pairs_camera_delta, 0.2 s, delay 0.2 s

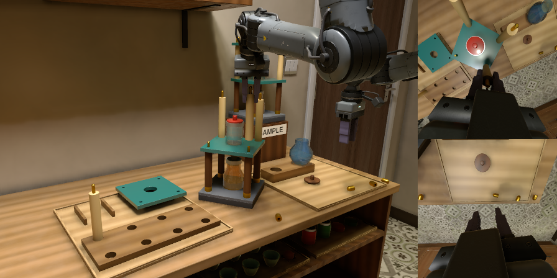R 453 -2 1101, -1 96 27, 74 -18 65, 36. L 122 -123 995, 2 86 50, 100 2 -9, 22. Base. Camera 1292, 1 -96 -27

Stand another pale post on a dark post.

R: position x=+0 y=+0 z=+0 | L: position x=-2 y=+11 z=-8 rotation rx=+0.0 ry=-0.2 rz=+0.5 grip=-22 | base forward=+0 left=+0 turn_left=+0.0
